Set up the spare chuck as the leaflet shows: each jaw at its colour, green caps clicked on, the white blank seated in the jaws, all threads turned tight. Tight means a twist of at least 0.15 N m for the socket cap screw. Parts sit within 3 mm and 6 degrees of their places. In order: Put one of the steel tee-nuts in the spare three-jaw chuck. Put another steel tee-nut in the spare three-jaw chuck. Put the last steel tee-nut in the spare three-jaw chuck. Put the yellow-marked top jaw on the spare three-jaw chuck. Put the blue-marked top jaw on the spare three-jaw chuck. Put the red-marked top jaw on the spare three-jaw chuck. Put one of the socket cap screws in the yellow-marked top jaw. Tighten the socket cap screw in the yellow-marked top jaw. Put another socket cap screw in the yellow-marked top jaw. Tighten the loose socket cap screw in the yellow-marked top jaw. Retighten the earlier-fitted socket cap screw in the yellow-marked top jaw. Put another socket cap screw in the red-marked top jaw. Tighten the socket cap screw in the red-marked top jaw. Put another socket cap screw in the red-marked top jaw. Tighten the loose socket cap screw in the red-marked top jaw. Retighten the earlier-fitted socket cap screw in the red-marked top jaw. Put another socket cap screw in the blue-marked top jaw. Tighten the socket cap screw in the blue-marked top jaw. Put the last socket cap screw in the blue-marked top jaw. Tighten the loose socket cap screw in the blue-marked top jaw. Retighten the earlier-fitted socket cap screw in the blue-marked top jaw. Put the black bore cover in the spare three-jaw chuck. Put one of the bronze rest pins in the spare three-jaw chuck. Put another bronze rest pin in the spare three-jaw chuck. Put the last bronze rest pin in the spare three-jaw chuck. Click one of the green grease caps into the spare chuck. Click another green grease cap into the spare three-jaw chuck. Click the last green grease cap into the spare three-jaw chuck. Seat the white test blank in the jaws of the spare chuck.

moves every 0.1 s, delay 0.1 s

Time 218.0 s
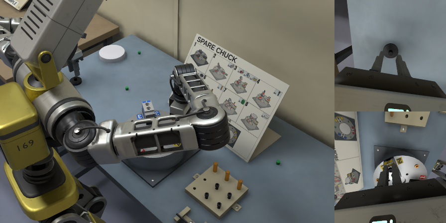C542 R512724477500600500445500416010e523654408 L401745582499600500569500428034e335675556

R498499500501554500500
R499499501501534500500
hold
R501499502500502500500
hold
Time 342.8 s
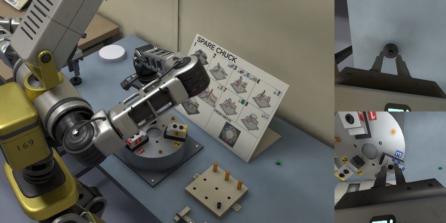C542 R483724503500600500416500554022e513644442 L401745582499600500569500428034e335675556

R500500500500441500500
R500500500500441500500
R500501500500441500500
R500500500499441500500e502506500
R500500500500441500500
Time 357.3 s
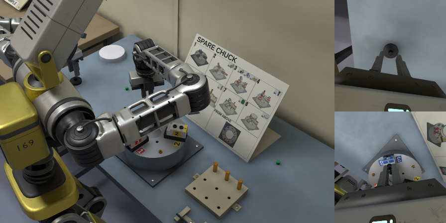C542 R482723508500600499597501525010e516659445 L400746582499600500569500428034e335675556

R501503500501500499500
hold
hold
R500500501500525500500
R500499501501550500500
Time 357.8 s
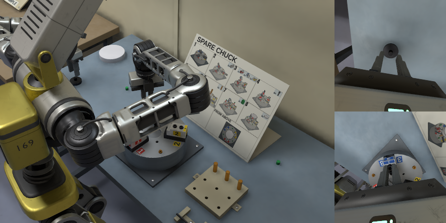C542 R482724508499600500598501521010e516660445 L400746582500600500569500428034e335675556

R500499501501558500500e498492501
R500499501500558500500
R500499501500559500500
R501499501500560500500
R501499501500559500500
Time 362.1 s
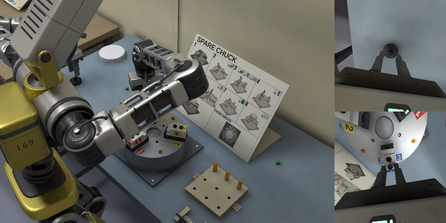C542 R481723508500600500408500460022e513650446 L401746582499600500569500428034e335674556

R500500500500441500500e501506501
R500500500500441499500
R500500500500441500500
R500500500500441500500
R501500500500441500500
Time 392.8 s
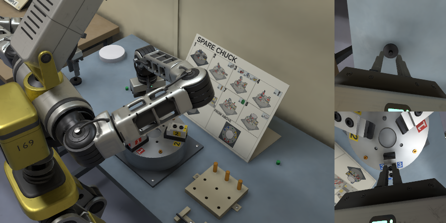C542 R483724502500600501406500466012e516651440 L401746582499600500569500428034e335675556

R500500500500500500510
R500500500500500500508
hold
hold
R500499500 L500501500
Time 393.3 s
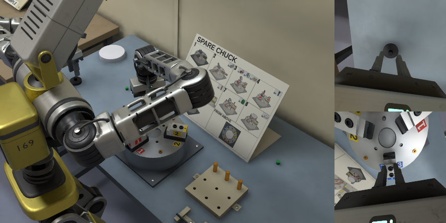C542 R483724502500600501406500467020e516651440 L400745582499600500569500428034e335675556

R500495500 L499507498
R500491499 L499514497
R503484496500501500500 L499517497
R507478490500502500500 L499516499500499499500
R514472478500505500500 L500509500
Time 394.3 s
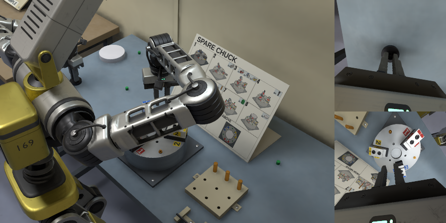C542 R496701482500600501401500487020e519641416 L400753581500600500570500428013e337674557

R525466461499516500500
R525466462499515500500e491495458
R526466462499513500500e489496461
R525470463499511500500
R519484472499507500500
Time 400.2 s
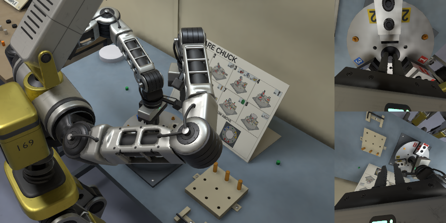C542 R514681455500600501402499519020e514641384 L487736485500600500449500414013e449664544

hold
hold
L500500500500500500513
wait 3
R502501500 L500497500
R506502500 L500489500
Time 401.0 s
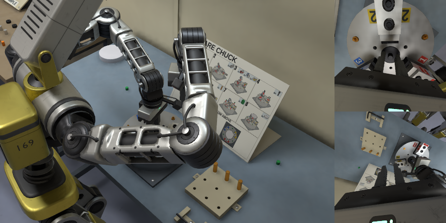C542 R514681455500600501402499519020e514641384 L487736485500600500449500414026e449664544

R511513499500503500500 L500480500
R517535499500506500500 L500474500500499500500
R522552499500508500510 L497470509500495500500
R523557499500510500500 L491470526500489500500
R522557500500512500500e505518499 L485476542500484500506
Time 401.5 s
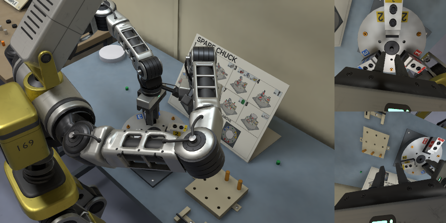C542 R523697454499600500404499528030e516647383 L486723488500600500454500411026e447658546

R522557500500513499500e505516501 L481487552500480500500
R523558500500512499500e506518503 L480498556500477501500
R523558499500511500500e507519507 L480507557500474501500
R520552499500509500500 L480514556500472500500
R514540500501505499500 L480519554500471500500
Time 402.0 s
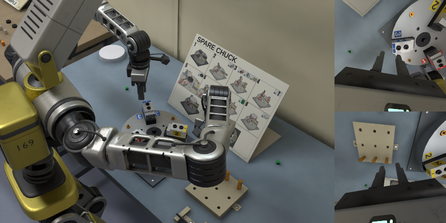C542 R535729454499600500413499548030e519658385 L476720517501600500495500400032e426655564

R508526500501502499500 L480524553500471501500
R503511501 L481526552500472501500e461510515
L481526552501473500500
L481525552501474500500
R500500500 L481526551500477500500
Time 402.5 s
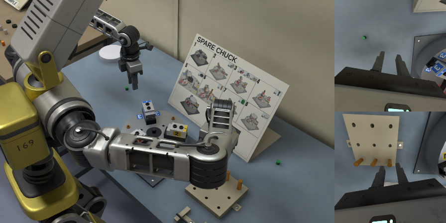C542 R538738454499600501414499551030e521662387 L465733546500600500547500412032e403661575

L482527551500481500500
L484527543501486500500
L490525529501491500500
L495518515
L498509506500499500500
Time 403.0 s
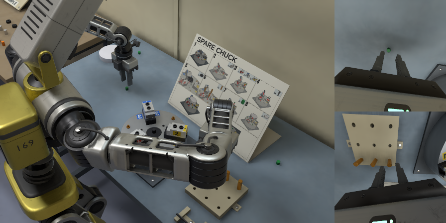C542 R538738454500600501414499551030e521662387 L457748568500600500569500428032e389669577

hold
hold
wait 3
L501499499
hold
hold
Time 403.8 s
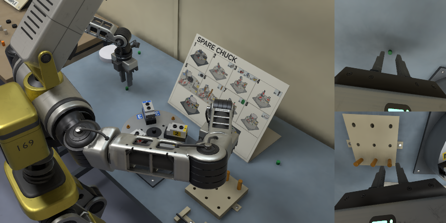C542 R538738454500600501414499551030e521662387 L457748568500600500570500428032e389669577

hold
R501507500
R502514500499500500500
R501516499
R500514500
R500508500500500499500
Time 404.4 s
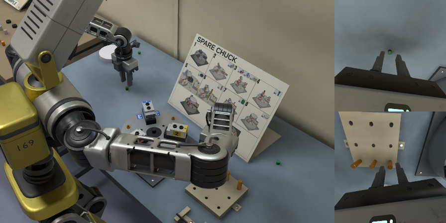C542 R538743454499600500414500551030e521664388 L457748568500600500570500428032e389669577

hold
hold
hold
R500500500500500500470
hold
hold
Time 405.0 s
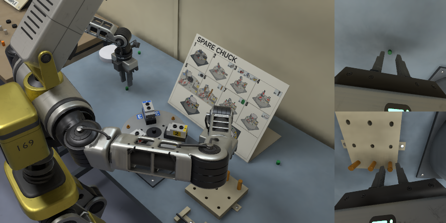C542 R538745454500600500414500551030e521665389 L457748568500600500570500428032e389669577

hold
hold
hold
R499488500
R496475502500499500500
R480468509500492500500e498483499
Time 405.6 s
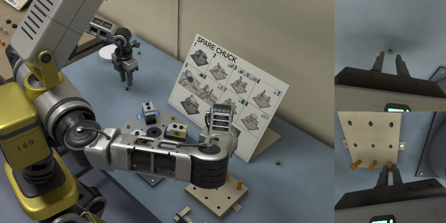C542 R538741454500600500414500551013e521664388 L457748568500600500570500428032e389669577

R462468516500485500500
R453470520500478500500
R451473521500473501500
R450476521499471501500
R448481522499471501500
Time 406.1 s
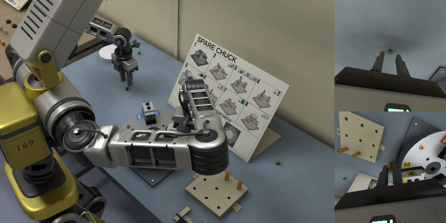C542 R516725463501600500401501516013e521656392 L457748568500600500570500428032e389669577

R447489523500473501500e503487535
R449498521500478501500
R462508515500486501500
R478514509501493501500
R491511504501497500500
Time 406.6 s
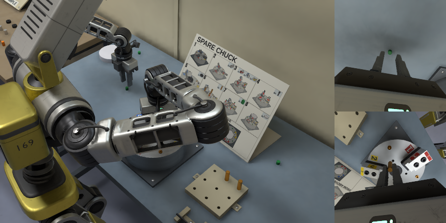C542 R491724473500600499403500477013e523651410 L457748568500600500570500428032e389669577

hold
R500500500500500500500
hold
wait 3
R500501500
R500503499
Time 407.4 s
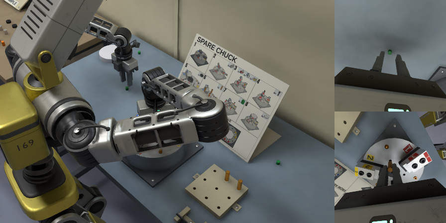C542 R490726474500600500403500475013e523653412 L457748568500600500570500428032e389669577

R500504499
R500504500
R500504500
R500505500
R500505500
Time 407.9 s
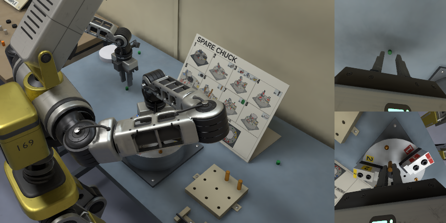C542 R490728474500600500403500475013e523654413 L457748568500600500570500428032e389669577

R500505500
R500504500
R500504500
hold
hold
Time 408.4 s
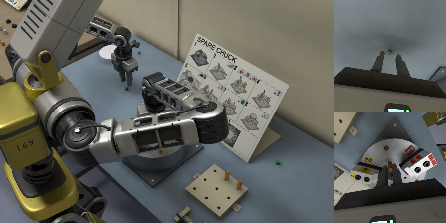C542 R490730474500600500403500475013e523655413 L457748568500600500570500428032e389669577

R500502500500500500513
hold
R500501500
hold
R500498500
R500490500
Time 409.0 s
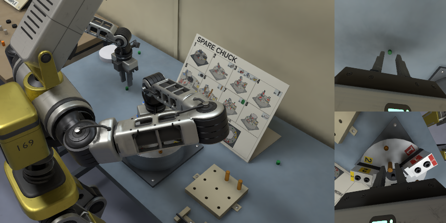C542 R490730474500600500403500475026e523655413 L457748568500600500570500428032e389669577

R502482499
R508479496500501500500
R517481491500504500500
R534490483500510500500e497498467
R549501476500517500504e496505458
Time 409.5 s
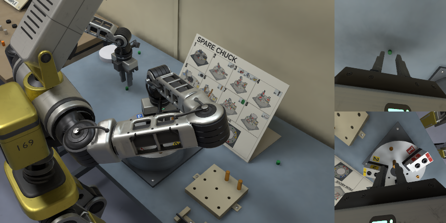C542 R498721470500600500402500483026e522652403 L457748568500600500570500428032e389669577

R554510472500523500500e495512458
R555516471500526500500e494514464
R555518472499527500500e494513471
R554518472499527500500e494511477
R554519472500525499500e495512482
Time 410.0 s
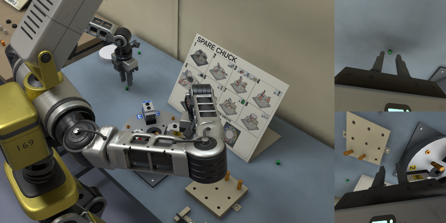C542 R525728456499600500403499525030e520657387 L457749568500600500570500428032e389669577

R552518473500521499500e497509489
R540518480500514499500
R525516488500507499500
R512510494
hold
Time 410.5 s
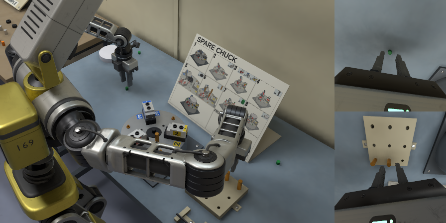C542 R546737445500600500414500551030e519662382 L457748568500600500570500428032e389669577

hold
hold
hold
R500508501500501500500
R501515501
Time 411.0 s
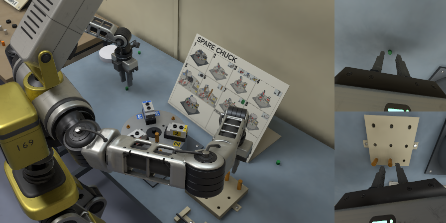C542 R547738445500600500414500551030e519663382 L457748568500600500570500428032e389669577

R501518501
R500515500
R499509500
hold
hold
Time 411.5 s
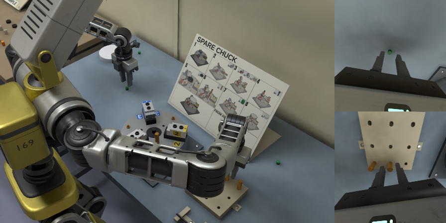C542 R547745445500600500414500552030e520665383 L457748568500600500570500428032e389669577

R500500500500500500470
hold
hold
hold
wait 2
R499487501500499500500
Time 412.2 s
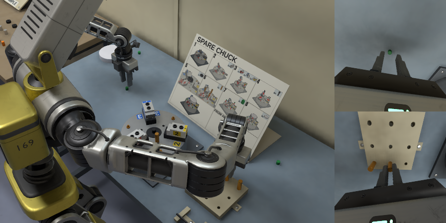C542 R547745445500600500414500552013e520665383 L457748568500600500570500428032e389669577

R496473504500496500500
R484465516500486500500
R472465527499473500500
R468467532499463500500e504483517
R468470530500459501500e504484519
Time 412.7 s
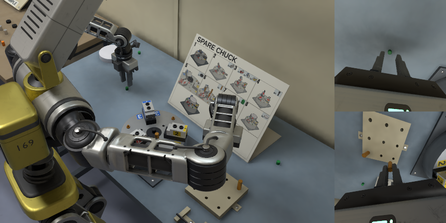C542 R538730454501600499403501524013e520661385 L457748568500600500570500428032e389669577

R470473527500457501500e503486518
R473475525500456501500
R475476525500456501500
R475478524500456501500
R475479524500456500500
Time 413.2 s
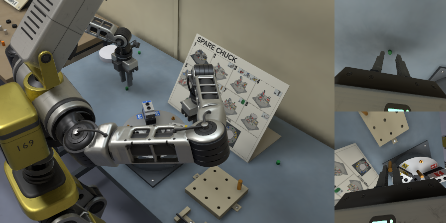C542 R523716468500600499416500445013e521653395 L457748568500600500570500428032e389669577

R475481524500456500500e501489524
R473487526500456500500e501491527
R471494528500456501500e501496531
R468501530500456501500e500500536
R467508531500457501500e499503538
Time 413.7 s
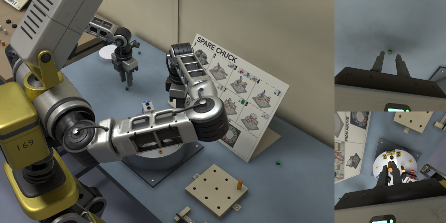C542 R508709482500600499485499401013e522649410 L457749568500600500570500428032e390669577

R470522528500459500500
R477535523501463500500
R487537513501474500500
R496530504500486500500
R499517499
